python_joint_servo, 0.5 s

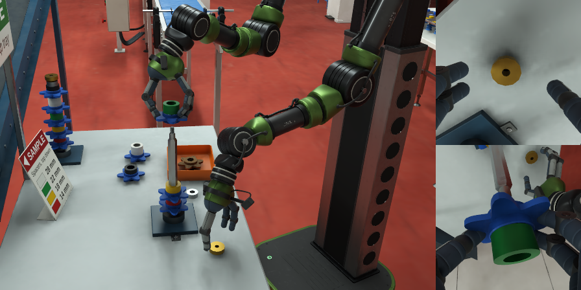R joints -24 27 87 -10 -70 -115, 670 86 319, 17 54 -82, -88 45 12, 45, tips 0 -31 145, 12 35 147, -12 26 145. L joints 1 17 63 -25 -47 -139, 625 265 58, 0 0 -100, 87 50 0, 80, tips 0 49 145, 12 -48 147, -12 -48 147. Torso joints 740. Base. Camera 1108 1103 809, -44 -77 -46, -88 48 3
right.servo_j([-0.419, 0.474, 1.522, -0.180, -1.229, -2.008])
right.gripper.move(0.045)
right.move_thumb(0.000, -0.031, 0.145)
right.move_index(0.012, 0.035, 0.147)
right.move_middle(-0.012, 0.026, 0.145)
left.servo_j([0.015, 0.303, 1.106, -0.444, -0.820, -2.429])
left.gripper.move(0.080)
left.move_thumb(0.000, 0.049, 0.145)
left.move_index(0.012, -0.048, 0.147)
left.move_middle(-0.012, -0.048, 0.147)
torso.move(0.740)
base.move(0.000, 0.000, 0.000)

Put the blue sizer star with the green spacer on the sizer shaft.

right.servo_j([-0.435, 0.490, 1.491, -0.192, -1.212, -1.990])
right.gripper.move(0.030)
right.move_thumb(0.000, -0.016, 0.141)
right.move_index(0.012, 0.016, 0.143)
right.move_middle(-0.012, 0.018, 0.143)
left.servo_j([0.015, 0.303, 1.106, -0.443, -0.820, -2.430])
